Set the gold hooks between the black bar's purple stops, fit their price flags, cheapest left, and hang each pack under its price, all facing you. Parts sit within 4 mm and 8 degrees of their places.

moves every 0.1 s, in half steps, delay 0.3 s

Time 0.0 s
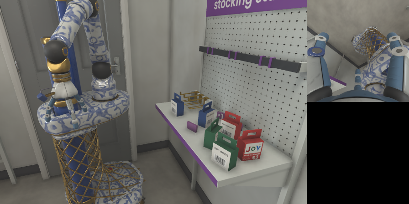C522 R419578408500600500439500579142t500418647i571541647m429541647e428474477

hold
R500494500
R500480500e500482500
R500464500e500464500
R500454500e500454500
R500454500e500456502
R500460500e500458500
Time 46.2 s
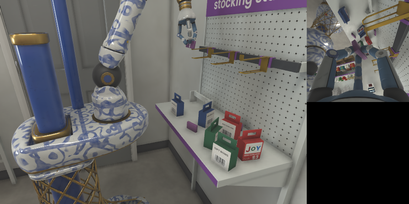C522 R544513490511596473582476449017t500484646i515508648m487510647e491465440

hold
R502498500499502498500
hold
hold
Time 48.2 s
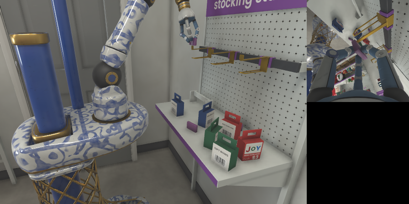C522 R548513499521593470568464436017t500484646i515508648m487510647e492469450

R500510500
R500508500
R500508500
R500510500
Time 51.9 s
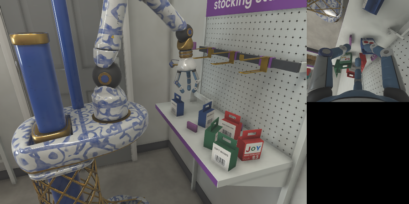C522 R541569455511599497595491530039t500472646i523513647m476515646e474457427

R511588462505470503500
R508564477504482501500
R502534490500492500500
R500510498
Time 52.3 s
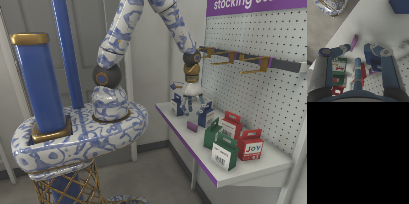C522 R544592443506600504582493557039t500472646i523513647m476515646e493464421

hold
hold
hold
hold
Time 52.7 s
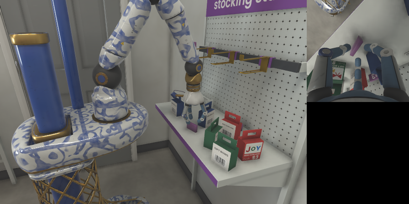C522 R545598441505600505579493561039t500472646i523513647m476515646e500468419

R499510498
R499522498
R500528498502502500500
R500526500
R500518500
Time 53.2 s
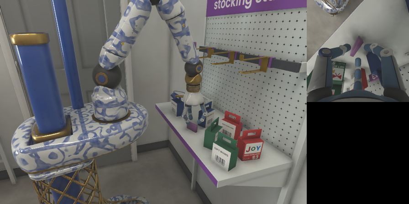C522 R545600441505600504579493561039t500472646i523513647m476515646e501468419

R500506500
hold
hold
Rt500507501i495497500m504497501
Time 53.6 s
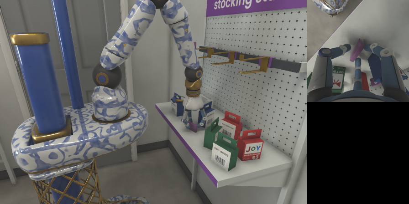C522 R545604441505600505579493560039t500472646i523513647m476515646e505471419

Rt500506501
Rt500506501i494497500m504497501
Rt500507501i495498500m506496500
Rt500508500m506496499
Rt500509499m505497499
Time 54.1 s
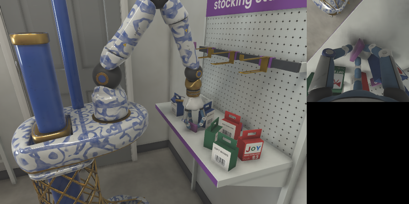C522 R545604441505600505579493560032t500476647i520511647m478513647e505471419

Rt500511497
Rt500512496i499498499m503498499
Rt500512496i498496498m504496498
Rt500513495i498494497m505494497
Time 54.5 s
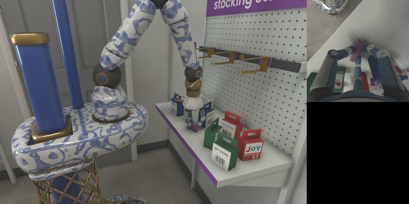C522 R545604441505600505579493560020t500484648i516510647m484510647e505471419

Rt500514494i498492497m505490497
Rt500515492i497489496m505488496
R500496500t500517490i496488496
R499478498500502500500
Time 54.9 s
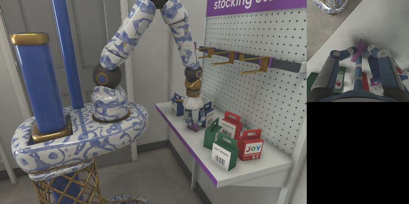C522 R545604441505600505579493560017t500488648i516511647m485512647e505471419

R499456496500508500500
R503436488501528502500
R509426480501550504500
R514424475503566505500
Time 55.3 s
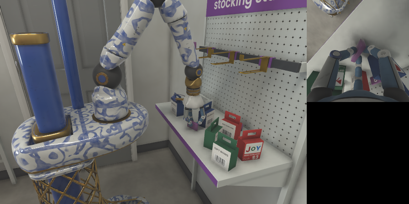C522 R545601440505600505580493559017t500489647i516511647m485512647e504470419

R515426473503574505500
R515428471503576505500
R515428471501576506500
R515430471501576506500
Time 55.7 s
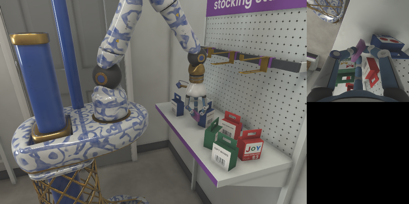C522 R547586436505600505597494525017t500489647i516511647m485512647e492464418

R515430471501578504500
R515430471501578504500
R517430471501578504500
R517430471499576504500
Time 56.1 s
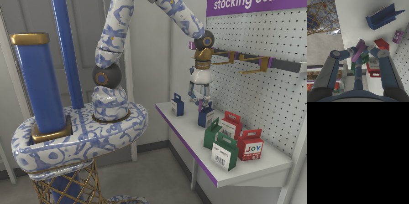C522 R550571430503600504595498469017t500489647i516511647m485512647e484460420

R517430471499578504500
R515430473499578504500
R517430473499578504500
R517430473499576504500
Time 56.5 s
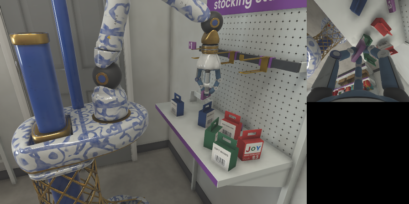C522 R554556424502600503564501423017t500489647i516511647m485512647e479458421

R519430474497576503500
R521430474497578503500
R523430475497578503500
R523432473497578503500
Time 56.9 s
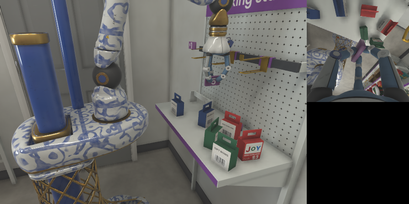C522 R557541418500600502512502401017t500489647i516511647m485512647e478458420

R525432475498578501500
R526430477496578501500
R529432480495576503500
R538440487498576501500e552522490
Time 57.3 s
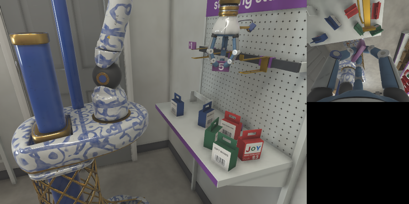C522 R562526413498600500456499410017t500489647i516511647m485512647e481459420

R547452495498572501500
R547472503498556501500
R544490513498540500500
R528498511500522500500
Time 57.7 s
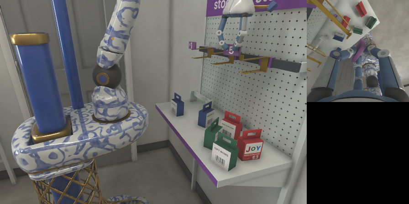C522 R569512409497600499415497447017t500489647i516511647m485512647e490462419

hold
hold
hold
R502502500
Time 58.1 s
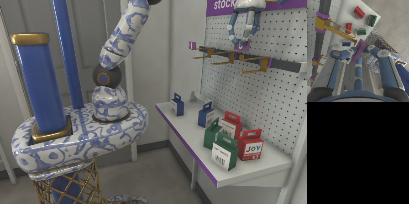C522 R576509411496600500405496470017t500489647i516511647m485512647e500468419

R504504501500500498500
R504506501502502499500
R504508501502504499500
R504510501502504499500
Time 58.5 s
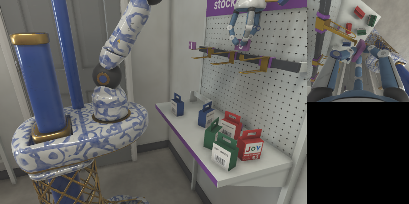C522 R576509411496600500405496470017t500489647i516511647m485512647e500468419

R504510501
R502508500
R500510500
R500510500
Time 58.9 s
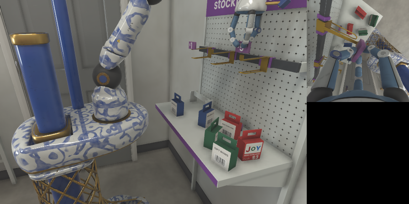C522 R577511411497600501404498472017t500489647i516511647m485512647e500468419

R500510500
R500508500
R500508500
R500510500
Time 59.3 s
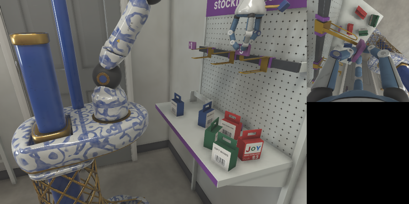C522 R577514411497600502404498472017t500489647i516511647m485512647e500468419

R502510500
R500510500
R500510500
R500508500
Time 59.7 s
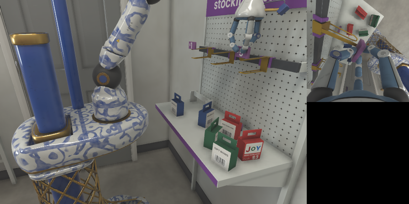C522 R577516411497600501404498472017t500489647i516511647m485512647e500468419

hold
R500502500
hold
hold
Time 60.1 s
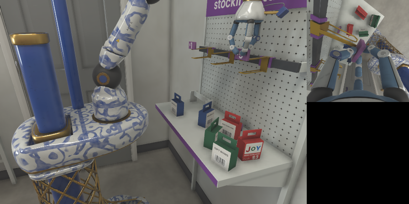C522 R577517411497600501404498472017t500489647i516511647m485512647e499467419

Rt500495499i504502499m496503499
hold
Rt500495499m496502499
Rt500494498i505502499m494503500
Rt500493499i507504500m495502501
Rt500490501i505503501m497501501
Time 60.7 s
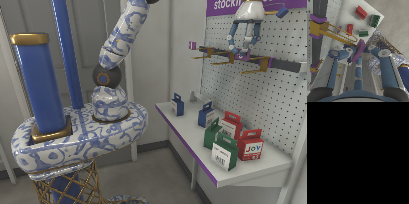C522 R577518411497600501404498472022t500486646i517512646m483513646e499467419

Ri503501502m498499501
Ri501499501m498499500
hold
hold
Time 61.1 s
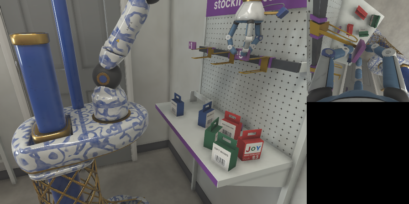C522 R578518411497600501404498472036t500477645i524515645m478516647e499467419

hold
R500482500
R500462502500498498500
R494456507501488496500
R484462517502476492500t500501500
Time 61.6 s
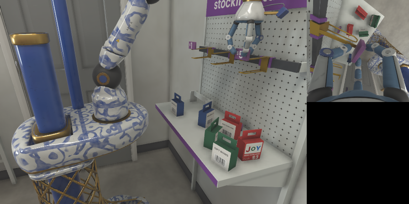C522 R578518411497600501404498472040t500473647i525515646m476515647e499467419

R467474527505458489500
R453490534506442485500
R445518530503432480500
R447546524501430480500
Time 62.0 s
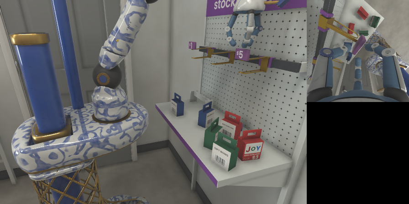C522 R576510413500600502407501464040t500473647i525515646m476515647e497466420

R453570515497428479500
R463584510494426480500
R470590507493426480500
R474590506491428479500
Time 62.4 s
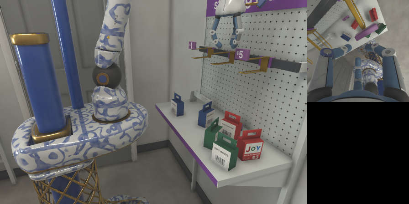C522 R566513419511599507434513426039t500474646i525515646m476515647e478458421

R482588508489426479500
R491582510484426480500
R505574514482428479500
R512566517480428481500
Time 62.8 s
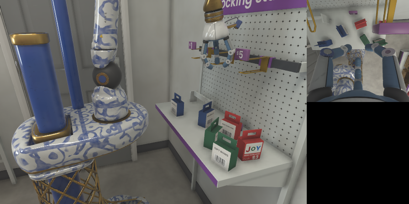C522 R560532421522597511483515403039t500474646i525515646m476515647e466456421

R518560519478428482500
R522558522478428482500
R525558523476428482500
R527560523474430481500
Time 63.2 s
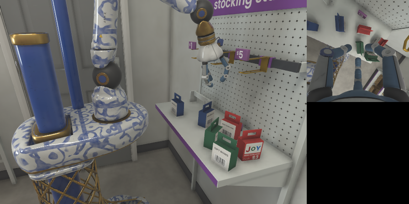C522 R560548424530594513537501407039t500474646i525515646m476515647e466456421

R537562527473430483500
R547564534473430485500
R564564542474434490500
R579564548475438494500
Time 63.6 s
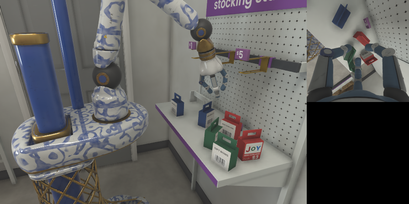C522 R565560429535593514577480439039t500474646i525515646m476515647e475458421

R587566548477446501500e610556506
R588570544481452504500
R582576536483460504500
R572580527485466505500
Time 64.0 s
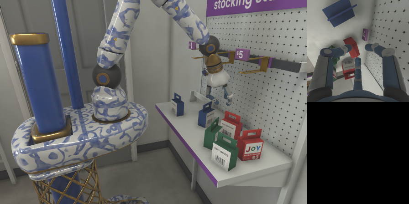C522 R578574437536592513593466487039t500474646i525515646m476515647e493464422

R552570515489478502500
R530552503496490501500
R513528499498496500500
R504510499
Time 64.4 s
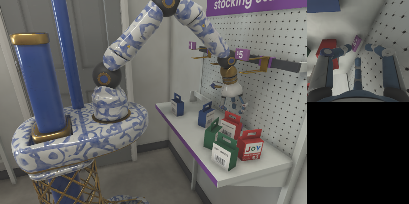C522 R595590445528595511593470520039t500474646i525515646m476515647e515479425

hold
hold
hold
hold
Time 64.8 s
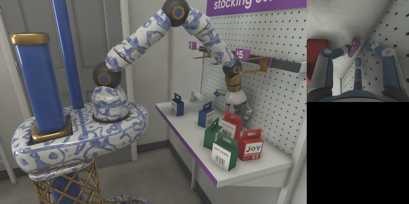C522 R599598446527596510592471526039t500474646i525515646m476515647e520485426

R500512500
R500524500
R502530500
R504526501502500500500
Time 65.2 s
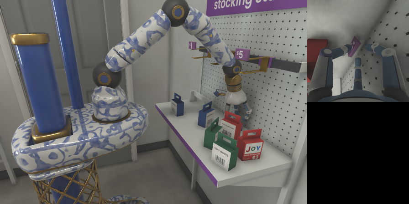C522 R599598446527596510592471526039t500474646i525515646m476515647e520485426

R502516500
hold
hold
R500500500
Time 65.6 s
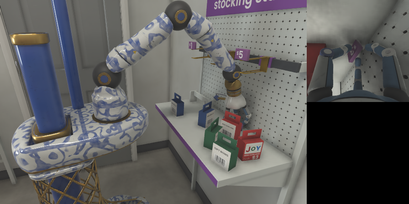C522 R599604446527596511592471525039t500474646i525515646m476515647e523488426

Rt500506501i496497501m504497501
hold
Rt500506501i496497501m505497500
Rt500508500i494497500m506496499
Rt500509499i493497499m506496499
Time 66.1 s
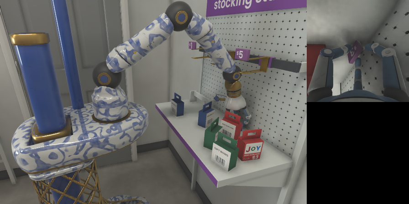C522 R599604446527596511592471525038t500475647i524514647m476514647e523489425

Rt500510498i495497499
Rt500511497i495497499
Rt500512496i494495498m504496499
Rt500512496i493492497m506494498
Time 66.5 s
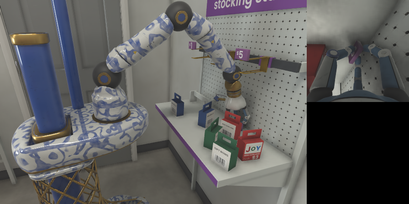C522 R599604446527596511592471525022t500484648i518511647m483510647e523489425

Ri493490495m507491496
Rt500511495i494488495m507489495
Ri494488496m505488496
hold
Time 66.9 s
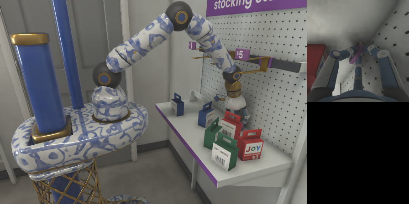C522 R599604446527596511592471525018t500488648i516512648m484511648e523489425

R500496500
R496478499
R490456498
R477430494500498498500
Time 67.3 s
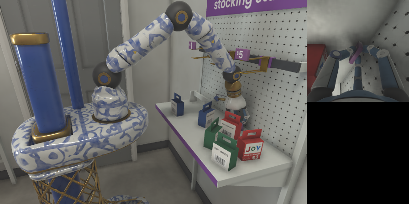C522 R599604446527596511592471525017t500486649i516509647m485509647e523489425

R464410489501496496500
R448400484501490496500
R440402477501486496500
R435406472500486498500
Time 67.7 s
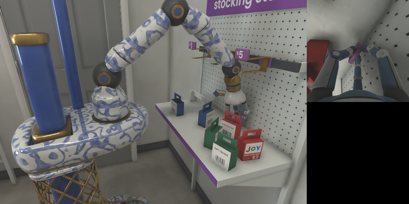C522 R597595445528595511592470526017t500486649i516509647m484509647e518483424

R429406471500488500500
R428408473500490502500
R428408473499492504500
R432408473501494504500
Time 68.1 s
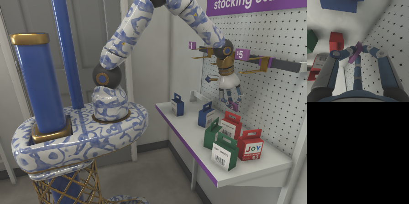C522 R587577442530594514589467532017t500486649i516509647m484509647e501468419

R435406480501494506500
R439402498498496510500
R445400516497496512500
R455398532495498511500
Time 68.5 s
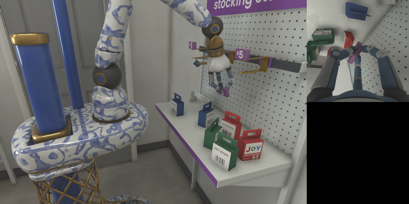C522 R570555435529594516587467538017t500486649i516509647m484509647e480459419

R466398545495502513500
R481398555494506515500
R496400561496508516500
R513414559496512516500
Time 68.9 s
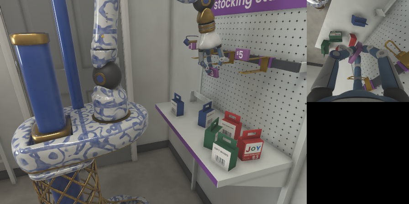C522 R558534437523596514587473541017t500486649i516509647m484508647e465456423

R528432554495514513500
R539460542496512509500
R540484530497508505500
R527498517
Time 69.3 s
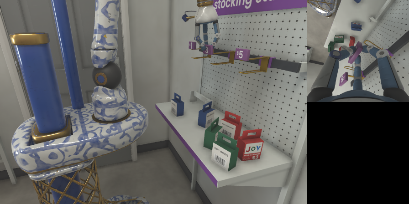C522 R556514449514599510592484536017t500486649i516509647m484508647e469456424

R511500507500502500500
hold
hold
R500502500
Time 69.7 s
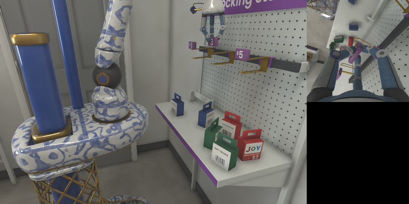C522 R563509456509599506594490531017t500486649i516509647m484508647e481459424

R501504502499500504500
R501506506496498507500
R502508509496498509500
R502508507496498509500
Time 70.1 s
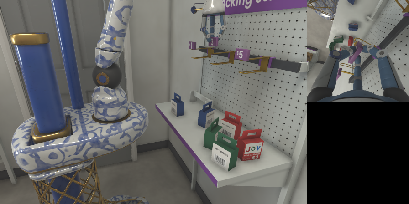C522 R563509456509599506595489530017t500486649i516509647m484508647e481459424

R501508502499498506500
R502510500
R500510500
R500508500
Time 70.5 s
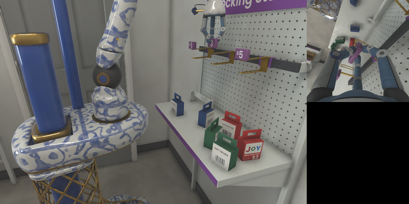C522 R563511457504600503595496532017t500486649i516509647m484508647e486461425

R500508500
R500510500
R500510500
R500510500
